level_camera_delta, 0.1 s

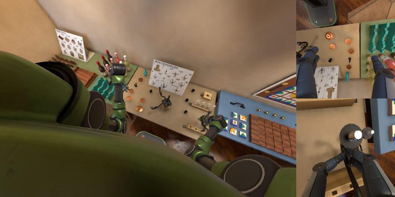R 523 944 194, 31 95 6, 85 -25 -47, 0, tips 0 -7 143, 12 5 146, -12 4 146. L -229 684 435, 3 100 -2, -82 4 56, 126, tips 0 75 145, 12 -74 147, -12 -74 147. Base. Camera 1828, 0 91 42, 100 0 0

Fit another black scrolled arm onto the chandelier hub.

R500499500500500500500t500517491i500484492m500484492 L500500500500500500500 B500500500
